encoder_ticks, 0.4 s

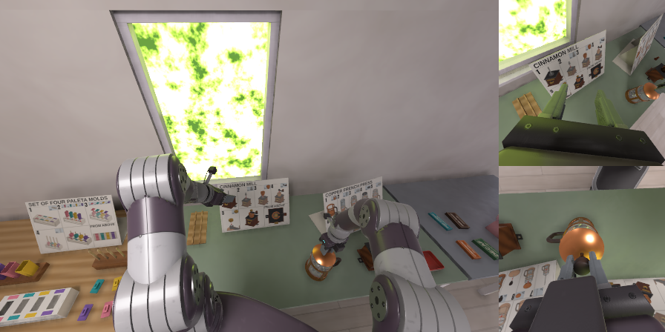R joints -5 46 30 78 0 26 147, 485 -152 1072, 0 0 -100, -61 79 0, 28. L joints 35 -7 51 104 -92 -33 -128, 446 310 1283, 67 -20 -72, -26 -97 3, 52. Torso joints 984. Base. Camera 21 32 1869, 71 28 -65, 37 -93 0
1992,2568,2390,2937,2049,2345,3725,28,2448,1970,2627,3233,1006,1668,590,52,984,0,0,2048

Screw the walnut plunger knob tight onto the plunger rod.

1991,2572,2390,2935,2052,2345,3655,0,2448,1970,2627,3232,1006,1668,591,52,984,0,0,2048
